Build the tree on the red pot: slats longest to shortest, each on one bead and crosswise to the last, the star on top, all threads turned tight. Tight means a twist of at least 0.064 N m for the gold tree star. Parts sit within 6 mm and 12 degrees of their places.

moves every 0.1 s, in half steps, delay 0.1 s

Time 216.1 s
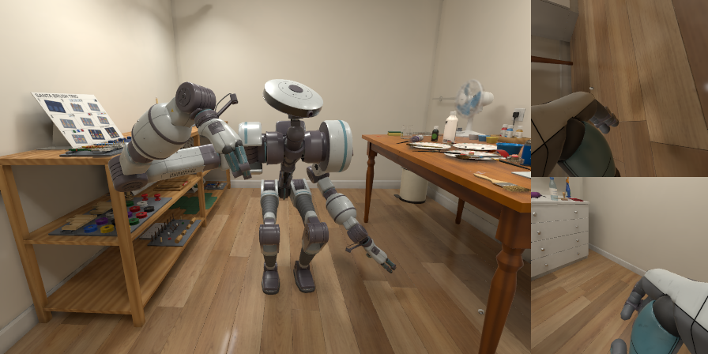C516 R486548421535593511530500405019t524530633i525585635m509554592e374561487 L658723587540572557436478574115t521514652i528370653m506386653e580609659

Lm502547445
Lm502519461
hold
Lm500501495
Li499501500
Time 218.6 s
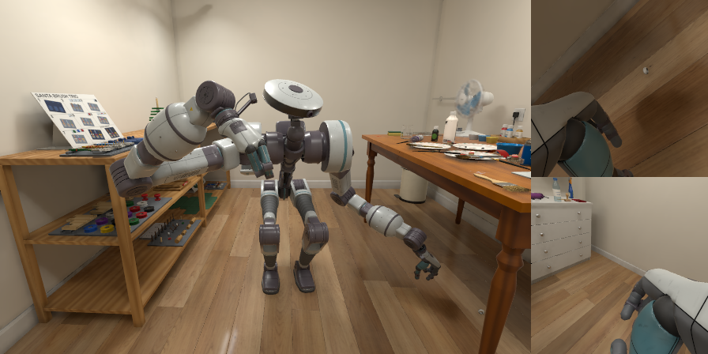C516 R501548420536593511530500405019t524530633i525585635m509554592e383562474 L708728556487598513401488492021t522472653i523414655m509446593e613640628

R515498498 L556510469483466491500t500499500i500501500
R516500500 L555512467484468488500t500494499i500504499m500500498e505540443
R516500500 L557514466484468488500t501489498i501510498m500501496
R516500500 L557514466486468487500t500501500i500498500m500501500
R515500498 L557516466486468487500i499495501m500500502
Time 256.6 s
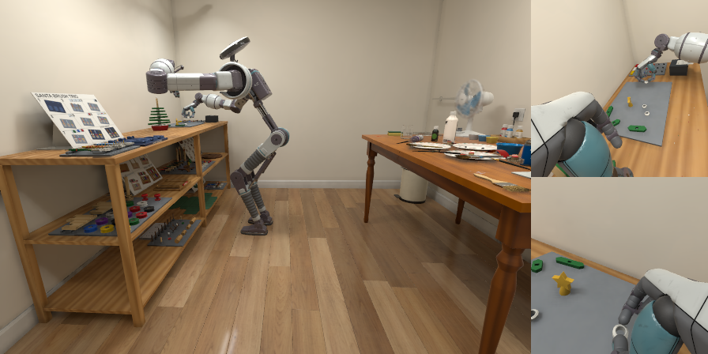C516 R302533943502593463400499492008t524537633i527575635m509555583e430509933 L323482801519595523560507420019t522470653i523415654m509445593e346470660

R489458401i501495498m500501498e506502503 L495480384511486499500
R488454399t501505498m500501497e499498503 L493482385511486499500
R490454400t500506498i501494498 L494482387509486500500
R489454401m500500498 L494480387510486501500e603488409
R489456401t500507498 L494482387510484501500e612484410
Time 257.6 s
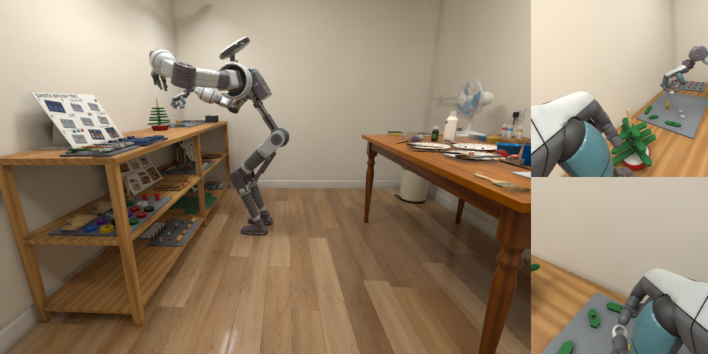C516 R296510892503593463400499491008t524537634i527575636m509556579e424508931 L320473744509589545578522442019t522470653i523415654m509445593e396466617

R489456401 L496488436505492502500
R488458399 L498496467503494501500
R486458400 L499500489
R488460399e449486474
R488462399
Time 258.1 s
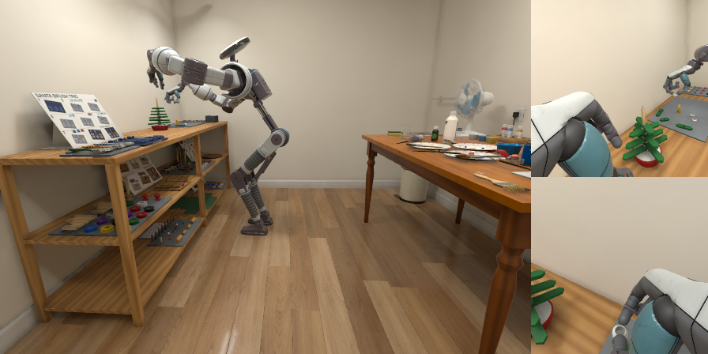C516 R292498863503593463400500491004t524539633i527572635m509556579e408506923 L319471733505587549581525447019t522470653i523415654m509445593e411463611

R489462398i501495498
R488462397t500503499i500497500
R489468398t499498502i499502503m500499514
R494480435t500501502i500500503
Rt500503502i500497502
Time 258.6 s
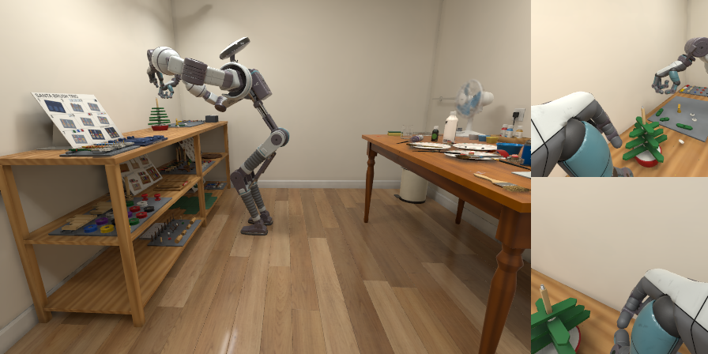C516 R290489838503593463400500491000t524543632i527569635m509554586e396504914 L319471732505587548581525447019t522470653i523415654m509445593e411463611

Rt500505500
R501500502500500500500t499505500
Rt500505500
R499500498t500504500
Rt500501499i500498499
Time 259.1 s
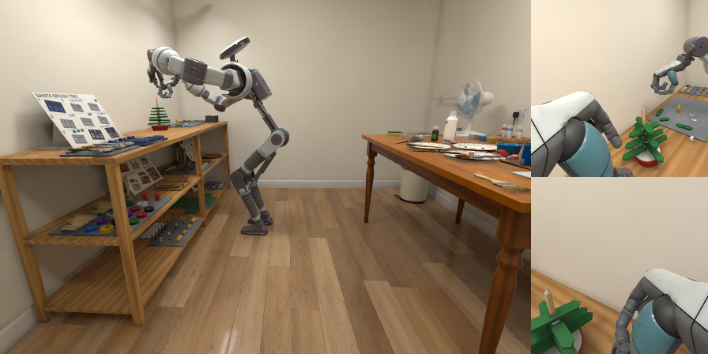C516 R290489837503593463400500491000t524549634i528566636m509555593e394503913 L319471733505587548581525447019t522470653i523415654m509445593e411463611

Ri501497498m500500498
Rt500497503i500501502m500499502
Rt498483515i498522517m499504523
Rt493461521i496544521m497527551
Rt495451515i501556512m497556555
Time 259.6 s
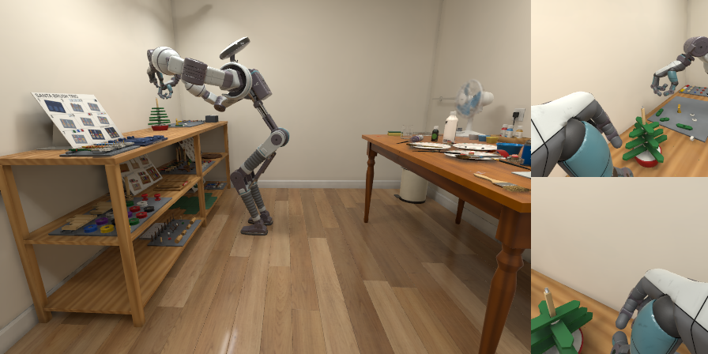C516 R290489838503593463400500491007t523539643i526578648m509555607e394503913 L319471733505587548581525447019t522470653i523415654m509445593e411463611

Rt498460505i505538502m498570537
Rt502474498m500551513
Rt503487497i503507498m500523501
Ri501505498m500508499
Ri500504499
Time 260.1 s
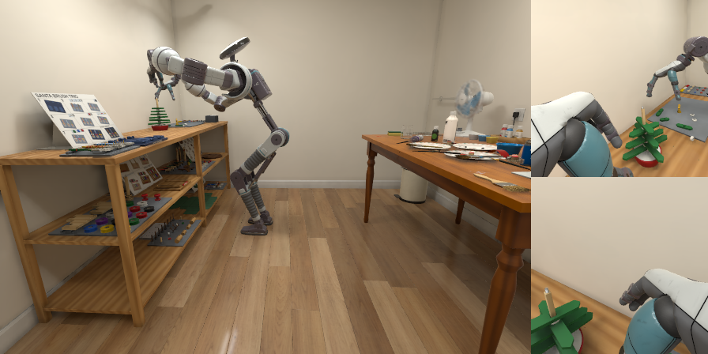C516 R290489837503593463400500491119t521488652i530628654m506628655e394503913 L319471733505587548581525447019t522470653i523415654m509445593e411463611

R503502501t500506501i500496501m500498500
R509510504503502501500t500510501i500490501m500493500
R514516508505502502500t500512501i500487501m500490500
R517520509505502502500t500511501i500489500m500489500
R519520510507502501500t500511500i500490500m500489500
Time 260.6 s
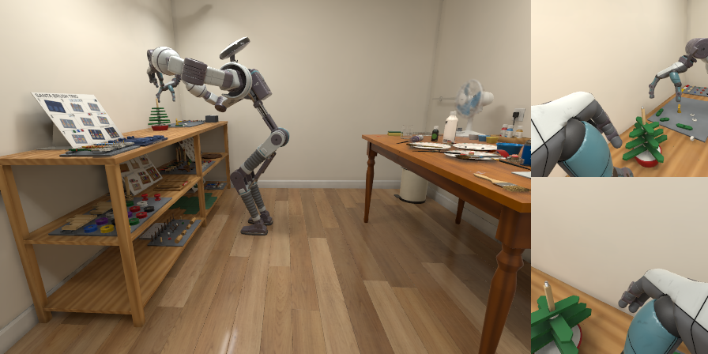C516 R292492839502594466400499492098t522500653i530616655m506620654e397504915 L319471733505587549581525447019t522470653i523415654m509445593e411463611

R525526511510504501500t500511500i500490500m500489500
R526532513510504501500t500511500i500490500m500489500
R528536514510504501500t500511500i500489500m500489500
R530536517510504501500t500511500i500489500m500489500
R532538517512504500500t500510500i500489500m500489500
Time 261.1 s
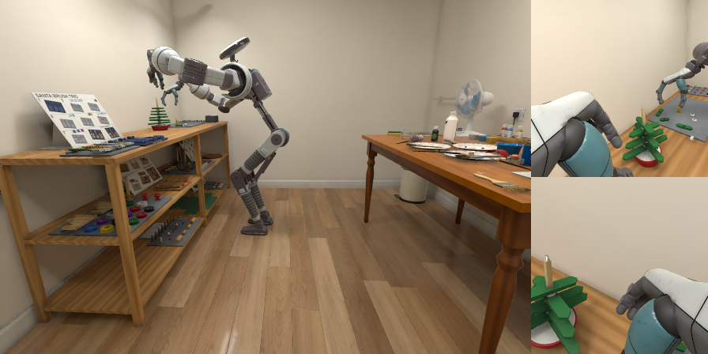C516 R298500842499596474400498496067t521515653i530601655m506604655e402507918 L319471733505587549581525447019t522470653i523415654m509445593e411463611

R531538515512504500500t500509500i500489500m500489500
R531538515512504500500t500508500i500495500m500489500
R529538516513504502500t500502500i500496500m500495500
R528538517513504502500t500502500m500496500
R528540514512504500500t500499500i500498500m500499500
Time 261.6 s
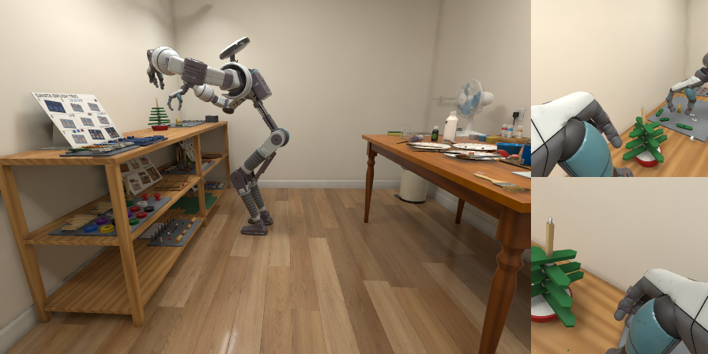C516 R306510847497599484400497499044t521525653i530590655m506590655e411509923 L319471733505587549581525447019t522470653i523415654m509445593e411463611

R529540516509504500500t500504499i500496499m500498499
R528542514510504501500t500502500i500499500m500499500
R527540515512504500500t500503500i500498500m500499500e529502516
R528540514512504500500t500506500i500497500m500498500
R528540514512504500500t500500501i500501500m500501500
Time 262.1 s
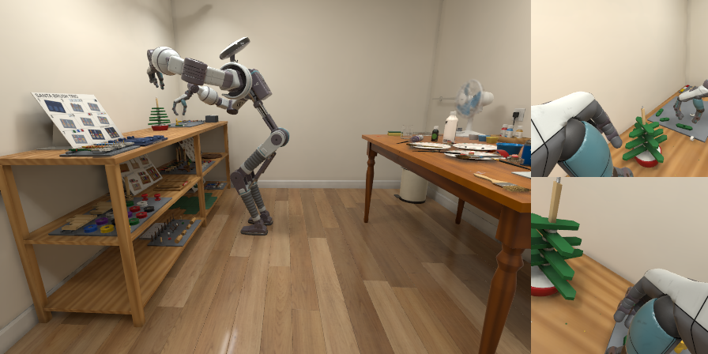C516 R314521852496600494400496503038t522528653i530586655m506588654e420512927 L319471733505587549581525447019t522470653i523415654m509445593e411463611

R526540513509504500500t500498500m500501500
R525540511509504500500t500497500
R523538512509504500500
R519532510509502500500
R516524507507502501500
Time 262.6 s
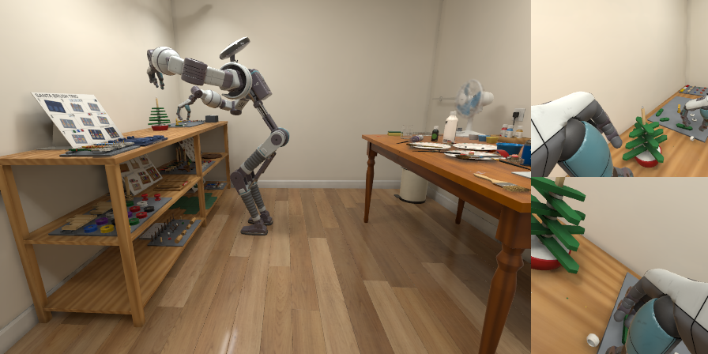C516 R321532855495600503400495506040t521528653i530588655m506588654e427514930 L319471733505587549581525447019t522470653i523415654m509445593e411463611

R513522507504502500500
R510520506504502500500
R506512503
R503504501
hold
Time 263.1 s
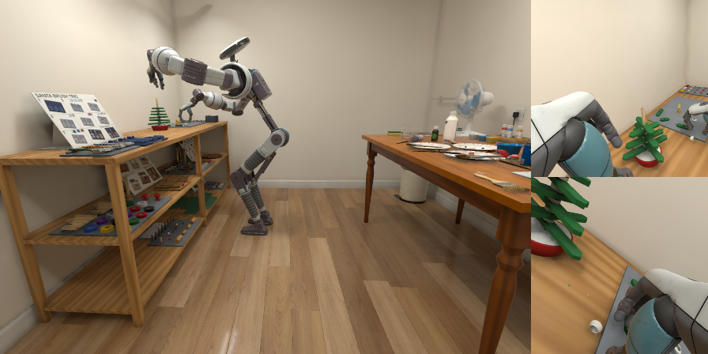C516 R323536857495600507400494508040t521528653i530588655m506588654e431515930 L319471733505587548581525447019t522470653i523415654m509445593e411463611

hold
R495516491499498498500
R495532482499496498500
R502534478500496500500
R510524481e503506498
R521512484500498500500
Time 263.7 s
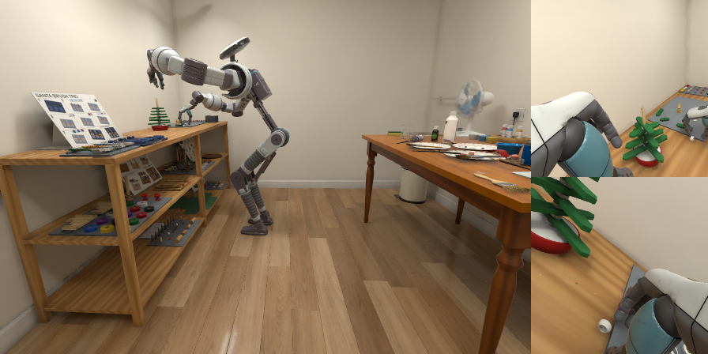C516 R323541854495600507400495505040t521528653i530588655m506588654e430518929 L319471733505587548581525447019t522470653i523415654m509445593e411463611

R526502490
R528496493
R523492496
R508484498499494498500
R492478498499488498500
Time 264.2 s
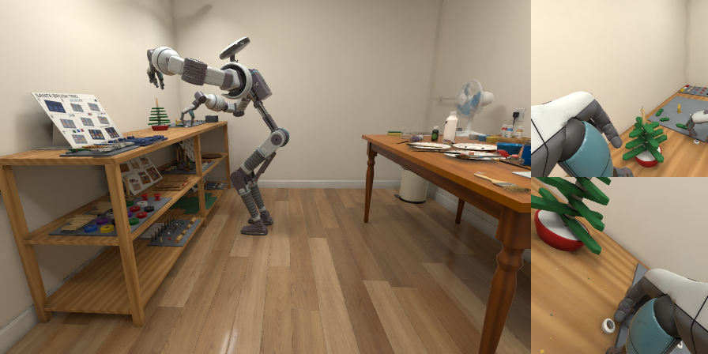C516 R329542851495600507400495504040t521528653i530588655m506588654e433517930 L319471733505587549581525447019t522470653i523415654m509445593e411463611

R481482499497482499500
R477494499496478497500
R478500501498478497500
R482498501499482498500
R490498499
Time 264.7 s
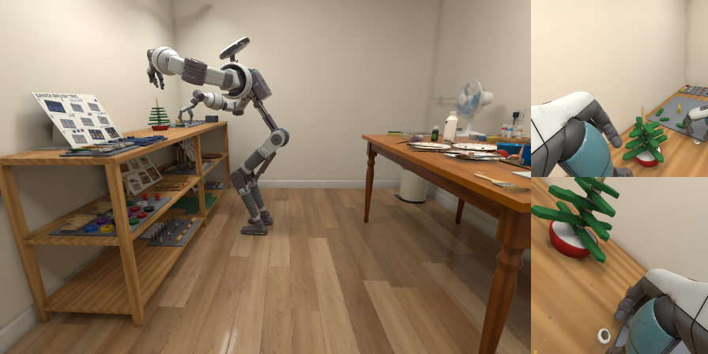C516 R325539851496600505401497488040t521528653i530588655m506588654e431515931 L319471733505587548581525447019t522470653i523415654m509445593e411463611

R496500500498498501500
hold
hold
R507516492500502500500t500502500i500498500m500499500
R513530482500504500500t500505500i500495500m500495500
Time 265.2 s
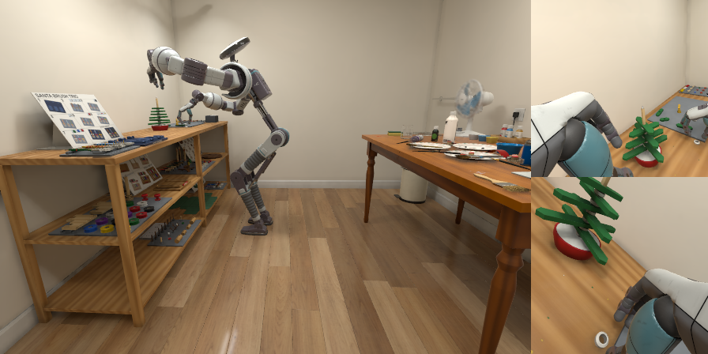C516 R324539851496600504401497484040t521528653i530588655m506588654e432515931 L319471733505587548581525447019t522470653i523415654m509445593e411463611

R510538481500504500500t500505500
R505534488500504500500t500505500i500495500m500495500
R502522495t500504500i500495500m500495500
R501510497t500504500i500495500m500495500
Ri500495500m500495500
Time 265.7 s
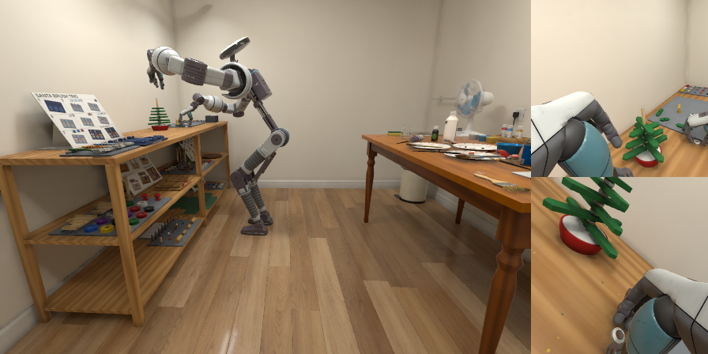C516 R325546847496600504401497487026t521534653i530580655m506581654e432519929 L319471733505587548581525447019t522470653i523415654m509445593e411463611

Rt501504500i500495500m500495500
Rt501505500i500495500m500495500
Ri500495500m500495500
Rt501506500i500495500m500495500
Rt501507500i500494500m500495500
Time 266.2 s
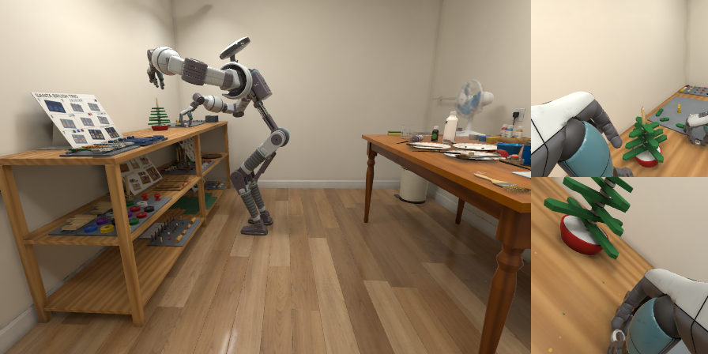C516 R326545847497600504401497487018t520535654i530573655m506574654e432519929 L319471733505587548581525447019t522470653i523415654m509445593e411463611

Rt501503500i500496500m500500499
Rt502508498i500498499m500499499
Rt502510497i500497498
R499510503t502511497i500496498m500497499
R497500504e503492505
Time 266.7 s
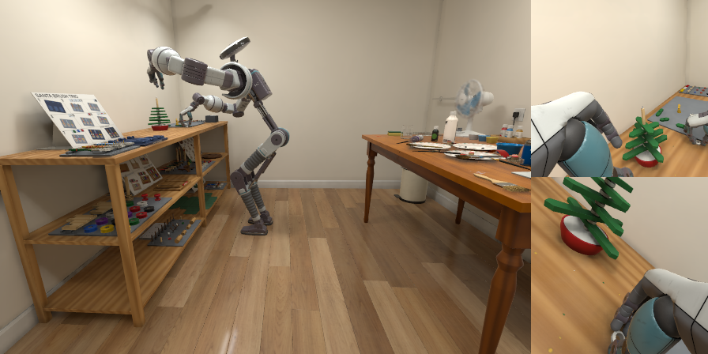C516 R326545847497600504401497487014t520536654i530570655m506572654e432519929 L319471732505587548581525447019t522470653i523415654m509445593e411463611

R497490502
R498482501
R500480500m501496499
R501484502t500503500i500499500m500498500
Rt500502500i500498500
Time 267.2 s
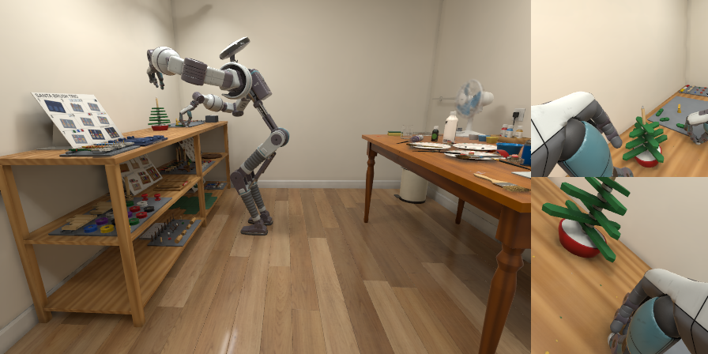C516 R325542847496600504401497487002t522546651i530566653m506569653e431517930 L319471733505587548581525447019t522470653i523415654m509445593e411463611

R500500500t500495501i500503501m500501501
Rt500498502i500500501m500498501
Rt500501502i500498501m500497501
Rt500503501m500496501
R500498500t500506500i500498500m500497500
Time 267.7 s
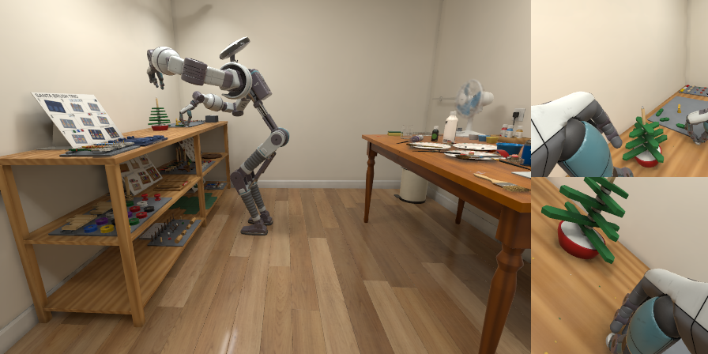C516 R325542847496600504401497487002t522544653i530566655m506567655e431517930 L319471733505587548581525447019t522470653i523415654m509445593e411463611

R500490500t500503499i500498499m500499499
R500486500t500507498i500496499m500498499
Rt501511496i499493497m500497498
Rt500507498i499496498m500498499
Rt500502499i500498499m500500501
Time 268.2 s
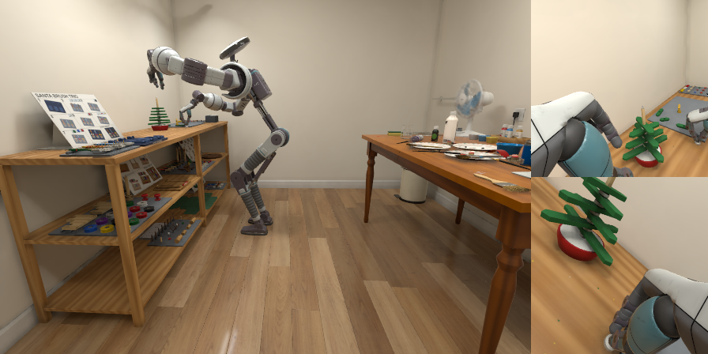C516 R325540847496600504401497487000t521550653i530564655m506563654e430516930 L319471733505587548581525447019t522470653i523415654m509445593e411463611

Rm500501501
Rt500501500i501500500
Rt500491502i500513503m500497496
Rt500472505i498528505m502486475
Rt501457503i497553501m503487453
Rt502454499i495548497m502496449
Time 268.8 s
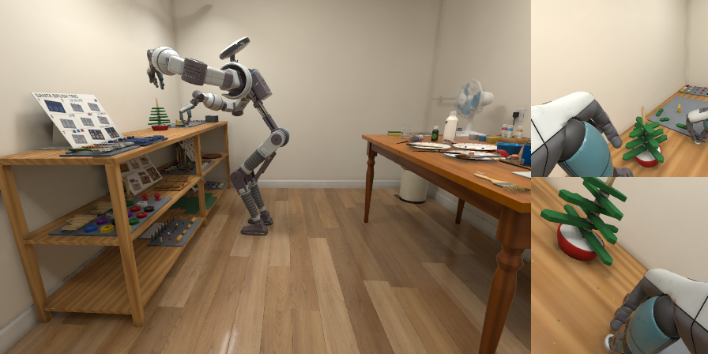C516 R325540847496600504401497487007t521540655i530577658m506557646e430516930 L319471733505587548581525447019t522470653i523415654m509445593e411463611

Rt501465496i494533494m501503469
Rt500476495i494516495
Rt499488497m500502496
Rm500502496
hold
